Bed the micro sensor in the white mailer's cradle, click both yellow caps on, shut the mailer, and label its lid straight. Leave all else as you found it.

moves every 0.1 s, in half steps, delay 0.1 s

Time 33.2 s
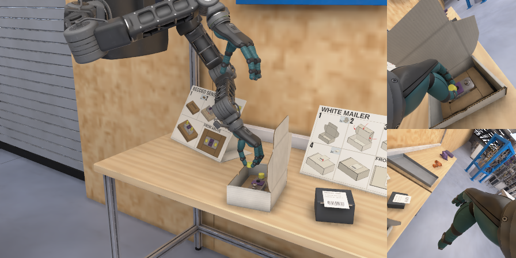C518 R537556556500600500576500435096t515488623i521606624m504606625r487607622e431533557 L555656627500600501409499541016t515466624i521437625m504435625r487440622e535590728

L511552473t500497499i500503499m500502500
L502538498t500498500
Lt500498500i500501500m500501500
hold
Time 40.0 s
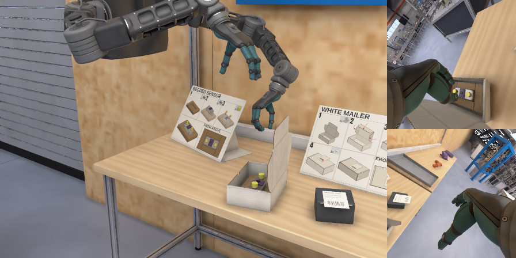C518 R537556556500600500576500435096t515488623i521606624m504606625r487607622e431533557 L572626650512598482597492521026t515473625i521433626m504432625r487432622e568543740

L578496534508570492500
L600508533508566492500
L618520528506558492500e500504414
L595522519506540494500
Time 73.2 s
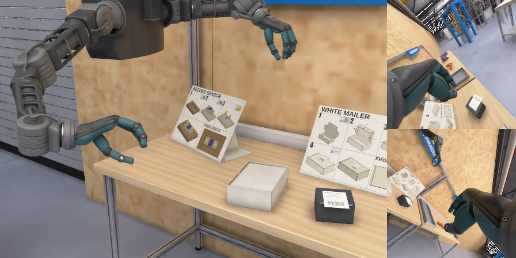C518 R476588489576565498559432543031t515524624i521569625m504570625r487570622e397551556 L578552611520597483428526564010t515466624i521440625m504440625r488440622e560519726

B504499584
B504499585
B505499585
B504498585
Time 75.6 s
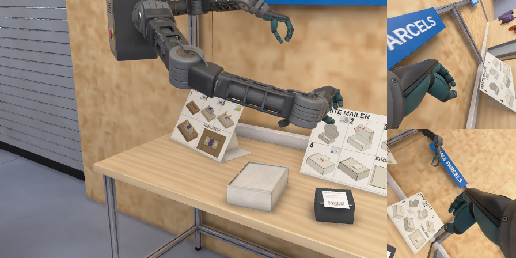C518 R603589558558565549515432571031t515524624i521569625m504570625r487570622e499551555 L599552716526597500403526500010t515466624i521440625m504440625r488440622e509519791

R500532500e500534498 L500532500e500534500
R500538500e500540500 L500538500e500540500
R500546500e502544502 L500546500e500544500
R500552500e504546504 L500552500e500546500
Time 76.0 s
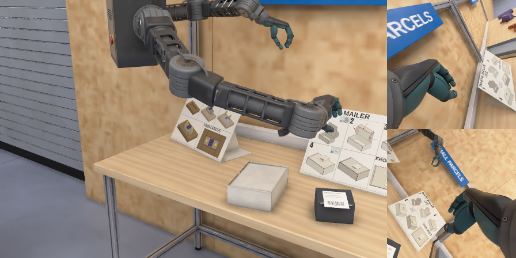C518 R603596558558565549515432571031t515524624i521569625m504570625r487570622e499558555 L599559716526597500403526500010t515466624i521440625m504440625r488440622e509525791

R500550500e502546502 L500550500e500546500
R500548500e500546502 L500548500e500546500
R500542500e500542500 L500540500e500542500
R502542500e500542500 L500540502e500542500
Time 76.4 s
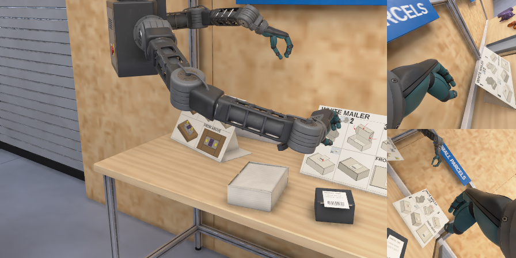C518 R603606558559565549515432571031t515524624i521569625m504570625r487570622e500567556 L599570716526597500403526500010t515466624i521440625m504440625r488440622e509535791

R500542500e500544500 L500542502e500544500
R500542500e500542500 L500542500e500542500
R500540500e500540500 L500540500e500540500
R500542500e500542500 L500542500e500542500
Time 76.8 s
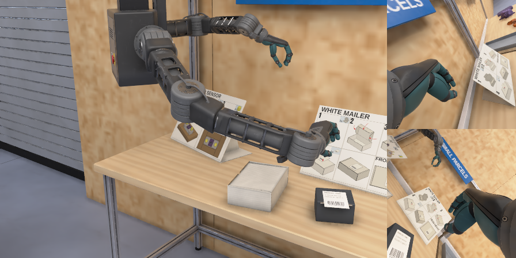C518 R603615558558565549515432571031t515524624i521569625m504570625r487570622e500576556 L599578716526597500403526500010t515466624i521440625m504440625r488440622e509544791

R500544500e500542500 L500544500e500542500
R500542500e500542500 L500542500e500542500
R500540500e500542498 L500540500e500540500
R500542500e500544500 L500542500e500542500
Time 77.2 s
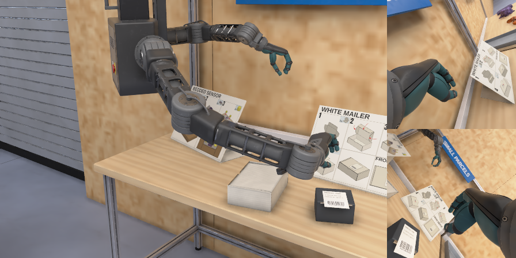C518 R604623558559565549515432571031t515524624i521569625m504570625r487570622e500584556 L599587716526597500403526500010t515466624i521440625m504440625r488440622e508552791

R500544500e500542500 L500542500e500542500
R500544500e500544500 L500544500e500544500
R500544500e500544500 L500544500e500546500
R500542500e500542500 L500542500e500544500
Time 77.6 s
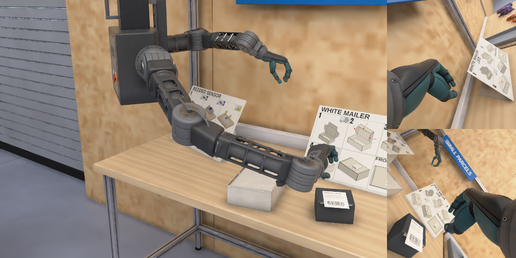C518 R603632558559565549515432571031t515524624i521569625m504570625r487570622e500593556 L599596716526597500403526500010t515466624i521440625m504440625r488440622e508561791

R500542500e500542500 L500542500e500542500
R500542500e500542500 L500542500e500542500
R500542500e500542500 L500542500e500542500
R500542500e500542500 L500540500e500540500
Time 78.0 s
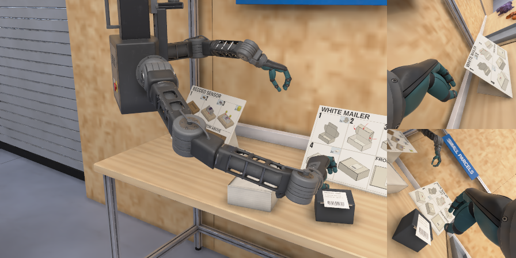C518 R603641558559565549515432571031t515524624i521569625m504570625r487570622e500602556 L599605716526597500403526500010t515466624i521440625m504440625r488440622e508570791

R500542500e500542498 L500542500e500542500
R500542500e500544500 L500544500e500544500
R500540500e500542500 L500542500e500542500
R500540500e500540500 L500538500e500540500
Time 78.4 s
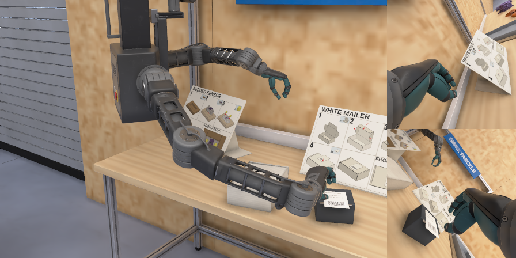C518 R603650558558565549515432571031t515524624i521569625m504570625r487570622e500611556 L599613716526597500403526500010t515466624i521440625m504440625r488440622e508578791

R500536500e498536498 L500534500e500538500
R500528500e496532494 L500528500e500534498
R500516500e496522496 L500518500e500522498
hold
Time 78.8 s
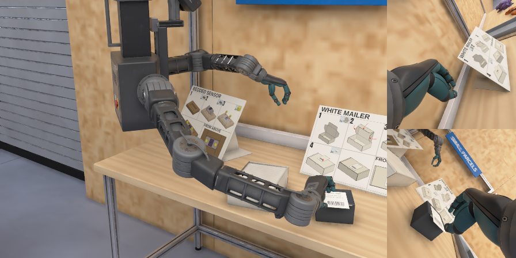C518 R603657558558565549516432571031t515524624i521569625m504570625r487570622e500619555 L599620716526597500403526500010t515466624i521440625m504440625r488440622e508586791

hold
hold
R500504500
hold
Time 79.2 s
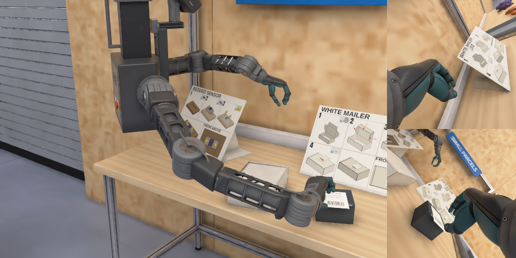C518 R603657558559565549515432571031t515524624i521569625m504570625r487570622e499620555 L599620716526597500403526500010t515466624i521440625m504440625r488440622e509587791

R502504502 L500502500
R510520508
R521542515
R527556521
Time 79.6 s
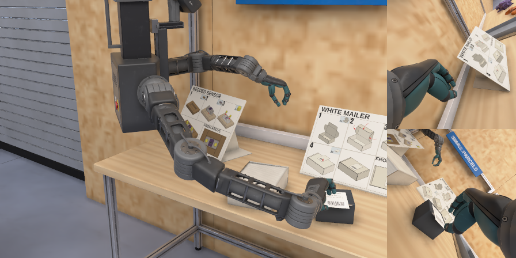C518 R605659559558565549515432571031t515524624i521569625m504570625r487570622e501621556 L599620716526597500403526500010t515466624i521440625m504440625r488440622e508587791

R529554525
R529540529
R532522533
R532508535
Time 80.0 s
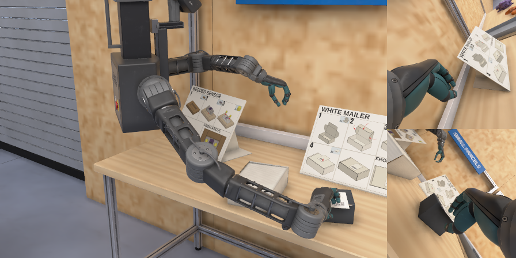C518 R611669564558564549515432571031t515524624i521569625m504570625r487570622e509627563 L599620716526597500403526500010t515466624i521440625m504440625r488440622e509587791

R530504535
R519500523
R508500510
hold
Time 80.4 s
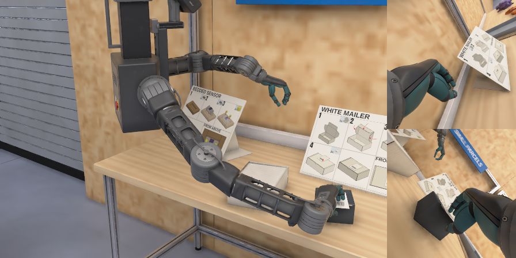C518 R616669570558565549515432571031t515524624i521569625m504570625r487570622e513628566 L599620716526597500403526500010t515466624i521440625m504440625r488440622e508587791

Rt500505500i500496500m500495500r500495500
hold
Rt500505500i500496500m500495500r500495500
Rt500504500i500496500m500495500r500495500
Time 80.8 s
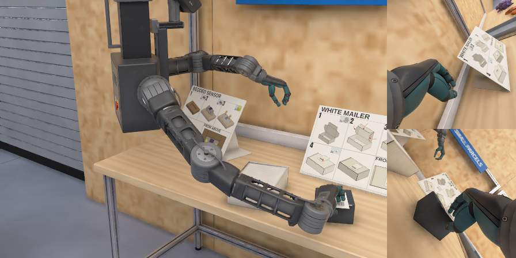C518 R616669570558565549515432571023t515528624i521567625m504565625r487566622e513628566 L599620716526597500403526500010t515466624i521440625m504440625r488440622e508587791

Rt500504500i500501500m500495500r500495500
Rt500504500m500495500r500495500
Rt500504500m500495500r500495500
Rt500504500m500495500r500495500
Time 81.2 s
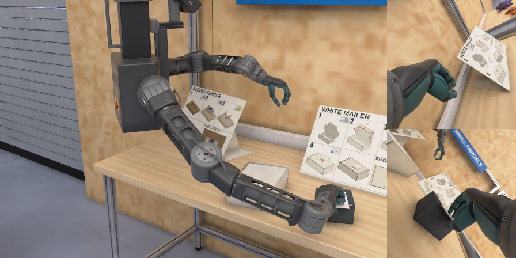C518 R616669570558565549515432571017t515532624i521567625m504560625r487560622e513628566 L599620716526597500403526500010t515466624i521440625m504440625r488440622e508587791

Rt500504500m500500499r500495500
Rt500504500m500500499r500495500
Rt500505500r500495500
Rt500505500r500496500
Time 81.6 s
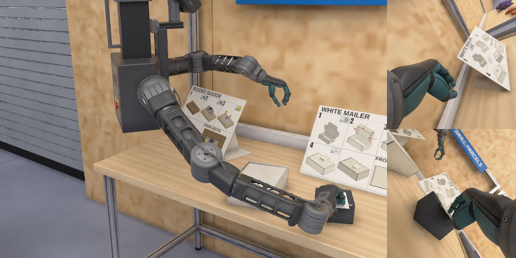C518 R616669570558565549515432572013t515536625i521567625m504560625r487554622e513628566 L599620716526597500403526500010t515466624i521440625m504440625r488440622e508587791

Rt500504500
Rt501505498i500498499r500506500
Rt501508497i500495499m500497499
Rt502511496i500494499m500496499
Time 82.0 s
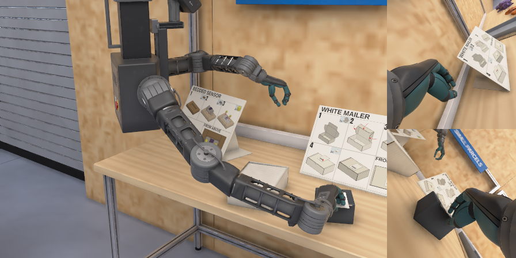C518 R616669570558565549515432572010t515538625i521566625m504560625r487554622e513628566 L599620716526597500403526500010t515466624i521440625m504440625r488440622e509587791

L500500500
hold
R500502504t501505498i500496499m501495498
R500486506
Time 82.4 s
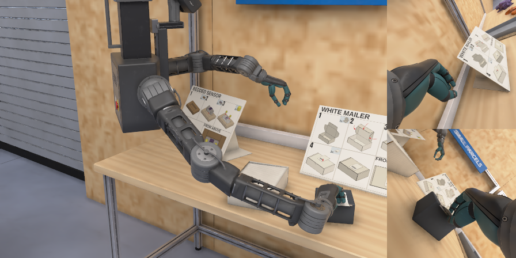C518 R616669570559564549515431571002t516545622i521563625m504559625r487558622e513628566 L599620716526597500403526500010t515466624i521440625m504440625r488440622e509587791

R500464508t500503499
R500448510r500499500
R502440508m500498499
R502438508t499499501i500502501m500499500
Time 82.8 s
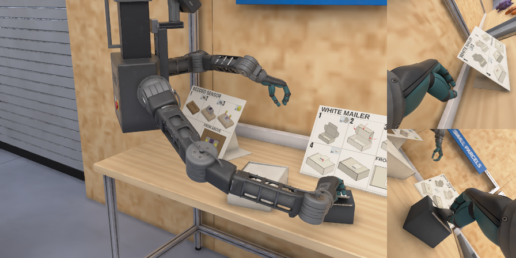C518 R616661572558565549515432572000t516546622i521560624m505557624r487558622e509626563 L599620716526597500403526500010t515466624i521440625m504440625r488440622e509587791

R502432506t499497501i500503501m500501501
R500424506t499498500i500502500
R498416508t500499500i500501500
R495430522502506498500t501501500e465476474
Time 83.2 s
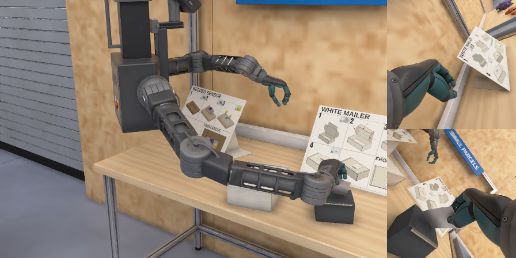C518 R617647573558565549516432572001t515544623i521563624m505557625r487557622e505620558 L599620716526597500403526500010t515466624i521440625m504440625r488440622e509587791

R492454540502512498500t501502499i500499500m500499499e451502480
R487472553504514498500t501503499e447522489
R485476565504518498500t501504498i500498499e442534495
R480482587504526496500t500499500i500501500e430538495
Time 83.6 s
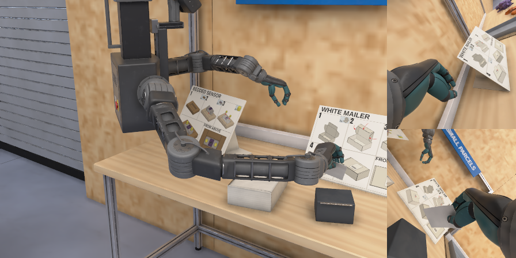C518 R615637581563563545521431569000t516546622i521562624m505556624r487557622e496618554 L599620716526597500403526500010t515466624i521440625m504440625r488440622e509587791

R475486607506534494500t500497501m500501500e424532496
R470490620508538494500t500498501m499500500e434510493
R470490622508538494500t500501500i500499500
R472486624508538494500t500503499m500499500
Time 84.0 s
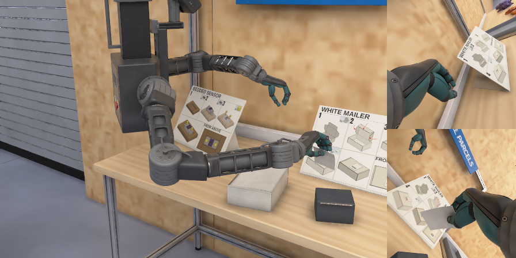C518 R610634602574560530534427560001t516544623i521563624m504557624r487557622e482623552 L599620716526597500403526500010t515466624i521440625m504440625r488440622e509588791

R474488619506536494500t500504499i500498500
R475488611506534494500t500504499i500498500
R479492599506532494500t500504499m500499500
R485494563504522496500i500497499m500498499r500499500
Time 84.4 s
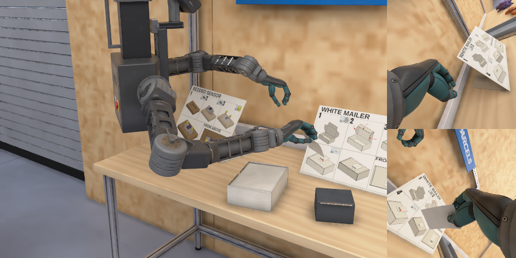C518 R606632625582556513545424546000t516546622i521562625m504557624r487557622e484615550 L599620716526597500403526500010t515466624i521440625m504440625r488440622e509587791

R493496524m500497499e528478501
Rt500504498e508490500
hold
hold
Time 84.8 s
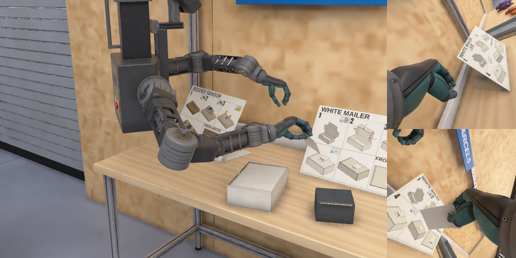C518 R604631630583555508547423543000t516546622i521561624m504556625r487556622e492610550 L599620716526597500403526500010t515466624i521440625m504440625r488440622e509588791

hold
R500498498t500503499i499499500 L500498500
R500488498t500501500i499500500m500499500e500490500 L500488500e500486500
R500474500e500474500 L500474500e500472500
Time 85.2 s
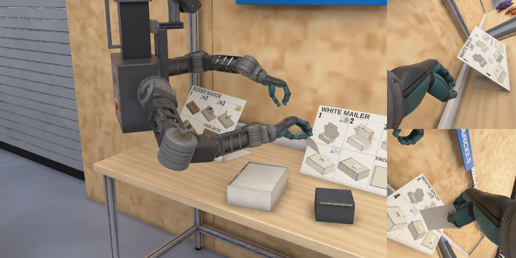C518 R604631630583555508547423543000t516546622i521561624m504556624r487556622e492610550 L599620716526597500403526500010t515466624i521440625m504440625r488440622e509588791

R502458500e502460500 L500458500e500460500
R502452500e500458500 L500452500e500458500
R500454500e500458500 L500452500e500458500
R498456500e500458500 L500456500e500458500
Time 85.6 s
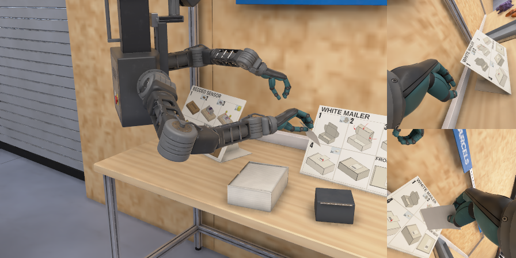C518 R604622630583555508547423543000t516546622i520561624m504556625r487556622e492603550 L599611716526597500403526500010t515466624i521440625m504440625r488440622e508581791

R500462500m500498499e500462500 L500462500e500462500
R500462500e500462500 L500462500e500462500
R500460500e500460500 L500462500e500460500
R500462500i501499500e500460500 L500462500e500460500
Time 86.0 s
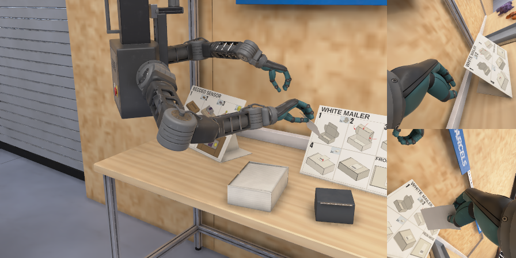C518 R604614630583555508547423543000t516546622i520561624m504556625r487556622e492595550 L599603716526597500403526500010t515466624i521440625m504440625r488440622e509572791

R500464500m500499500e500462500 L500462500e500462500
R500464500e500462500 L500462500e500462500
R500464500i500499500r500499500e500464500 L500464500e500462500
R500472500e500468502 L500474500e500468500
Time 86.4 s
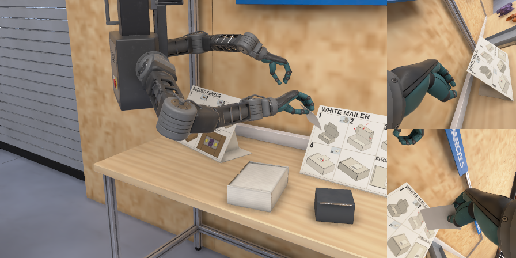C518 R604606630583555508547423543000t516546622i521561625m504556625r487556622e492587550 L599595716526597500403526500010t515466624i521440625m504440625r488440622e508564791

R500486500t499502499e500480502 L500486500e500480500
Rm500498499
L500502500
hold
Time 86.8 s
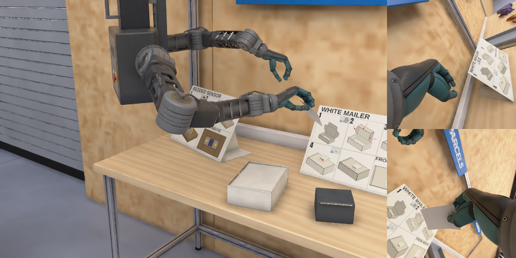C518 R604604630583555508547423543000t516546622i521561625m504556625r487555622e492583550 L599593716526597500403526500010t515466624i521440625m504440625r488440622e509560791

R500498500
B499500499
B499501493
R498500498 B498503482
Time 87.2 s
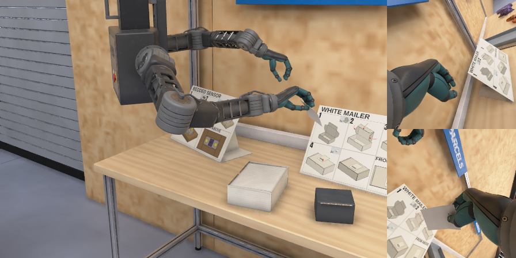C518 R604603630583555508547423543000t516546622i521561625m504555625r487555622e491583550 L599593716526597500403526500010t515466624i521440625m504440625r488440622e508560791

L500500500 B497505467
B495506454
B493508442
B491509433
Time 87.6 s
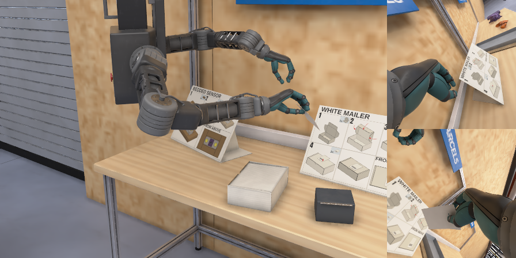C518 R596603616584555500551423538000t516546622i521561625m504555625r487555622e478583548 L599593702526597497404526510010t515466624i521440625m504440625r488440622e516560786

B490510426
R500500500500502500500 B489511422
B488510420
B488509421
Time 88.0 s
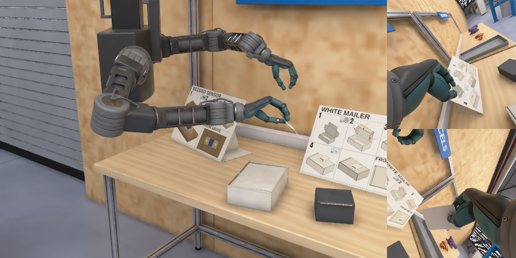C518 R573603589582555481558422526000t516546622i521561625m504555625r487555622e445583547 L594593672525597492408526530010t515466624i521440625m504440625r488440622e530560773

B488508424
B489507430
B490505439
B491503449
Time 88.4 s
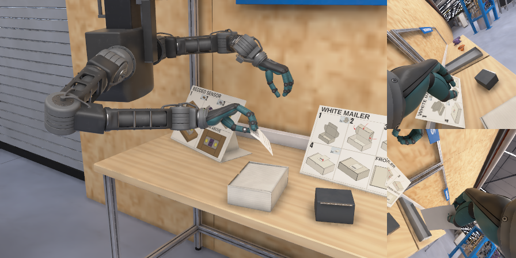C518 R544603567576555465562422513000t516546622i521561625m504555625r487555622e410583553 L583593644522597487417526549010t515466624i521440625m504440625r488440622e542560756

Rt500502500 B493502461
B496502474
B498501488
Rt500503499i500498499
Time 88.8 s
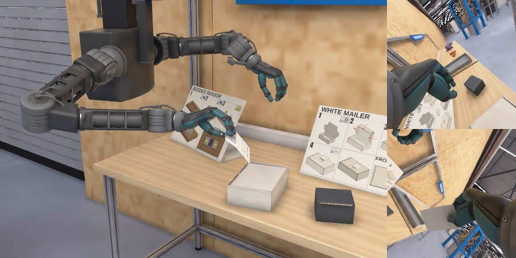C518 R529603558572555457563422506000t516546623i521561625m504555625r487555622e391583559 L575593631521597485422526557010t515466624i521440625m504440625r488440622e546560744

Rr500499500
hold
hold
hold
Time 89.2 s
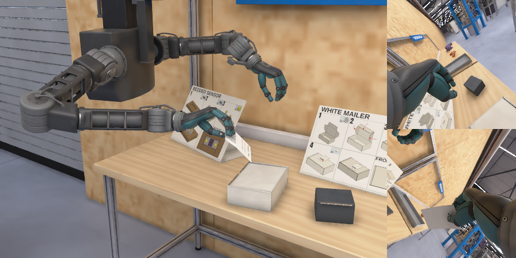C518 R529603558572555457563422506000t516546623i521561624m504556625r487554622e390583560 L575593631521597485422526557010t515466624i521440625m504440625r488440622e546560744

R509514522500502500500 L506526508500494502500
R518526541498502500500e530526497 L513552515502490504500
R522532551498504500500e531568511 L515566521502488504500
R527540563498504500500m500497499 L517574523502486504500
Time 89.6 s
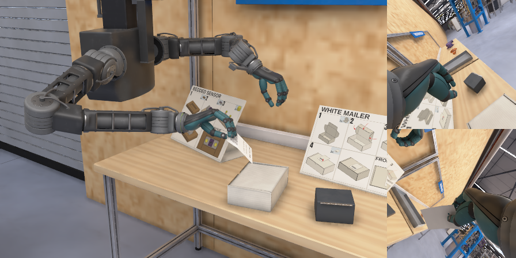C518 R531606563571554456563423507000t516546623i521561624m504556625r487554622e393584559 L576599632520597486419524554010t515466624i521440625m504440625r488440622e546562745

R534550580496504500500 L521596527502480506500
R541556592496506500500i500499500 L526608531502478508500e498542500
R543560598494510502500 L526612535504478508500e496542504
R545558598492512502500 L526612535504478508500e494546502
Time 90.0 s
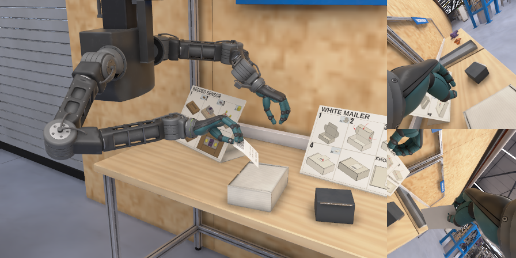C518 R538617580569553452563423506000t516546623i521561625m504555625r487554622e402607566 L581619638517598490411519542010t515466624i521440625m504440625r488440622e546570745

R545558598492514502500i500498500 L526614533502478508500e492552498
R543560598490516502500 L526612533502478506500e492548492
R543560598488518503500 L526614535504476506500e489546488
R545560598486520503500 L519588527502482506500
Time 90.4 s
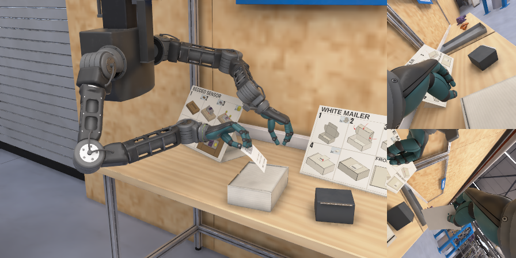C518 R548628600562551441565424504000t516546623i521561625m504555625r487554622e417628583 L586642645513599495405514528010t515466624i521440625m504440625r488440622e545580745

R545560598486522503500t500504498 L511546513
R545562600486524505500t500505498i500497499e582538612 L504510504500498500500
R545560600484526505500t500506498e591520602 L500498500
R536544576486520503500t500507498e576506576
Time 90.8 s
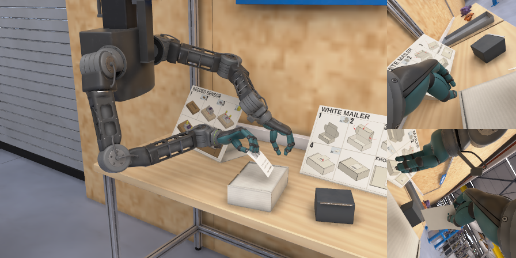C518 R556640620550546426568426501000t516546623i521561625m504555625r487554622e433639606 L588651648511599497403511522010t515466624i521440625m504440625r488440622e543585744

R518522539 L500498498
Ri499496499m501496498
R498502496r500499500
Rt500505498i500497499
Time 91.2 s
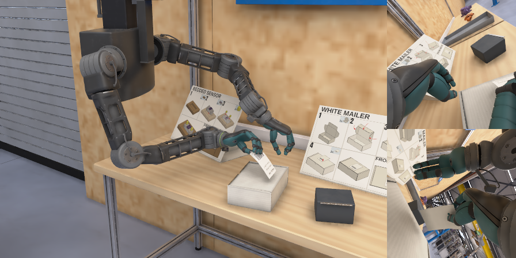C518 R560645627545542421568427500000t516547623i521561625m504555625r487554622e443640616 L588651648511599497403511522010t515466624i521440625m504440625r488440622e543585743

Rt500503499i500498500m500497499
hold
R500508500500498500500i500498499 L498500496
R502522502500494500500t500504498i500497499 L498502494
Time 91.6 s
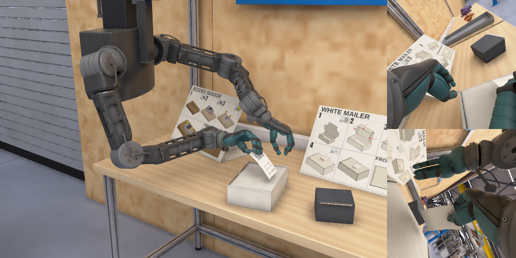C518 R560645627545542421568427500000t516546623i521561625m504555625r487553622e443640616 L588651648511599497403511522010t515466624i521440625m504440625r488440622e543585743

R502532502498492500500 L493504484
R500530500 L487508471
R492530502 L473516441
R482534509 L459526408e479516407
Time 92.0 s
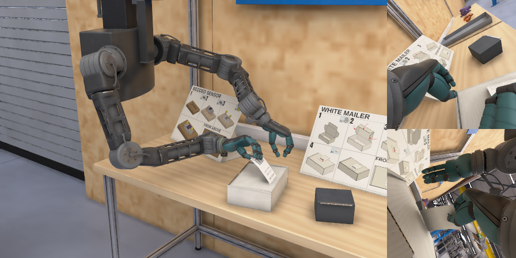C518 R560650627548541423568427503000t516546623i521560625m504555625r487553622e442640615 L586652644511599497403511522010t515466624i521440625m504440625r488440622e543586740

R476544509 L449530390e469518391
R478546507 L451526396e463516396
R486538505 L466520428
R494520506 L484510467
